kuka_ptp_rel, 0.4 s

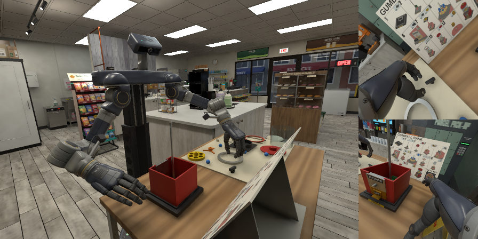R joints 91 39 -56 86 84 -77 -28, 455 -396 974, 17 50 -85, 96 11 26, 96, tips 15 -33 110, 21 126 110, 4 127 112, -12 127 108, -30 122 87. L joints 21 69 -76 80 43 -72 43, 598 40 991, -1 0 -100, -98 22 1, 29, tips 15 -25 124, 23 -68 125, 6 -68 125, -10 -40 66, -21 -39 60. Torso joints 632. Base. Camera 895 -628 1314, -66 72 -22, 74 67 -4

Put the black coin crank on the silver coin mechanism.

R: PTP_REL {A1 -0.06, A2 0.03, A3 0.01, A4 -0.06, A5 0.01, A6 0.03, A7 0.00}
L: PTP_REL {A1 -0.87, A2 -0.70, A3 -0.31, A4 -1.27, A5 -0.78, A6 0.98, A7 0.14}
L: GRIP(28.9)
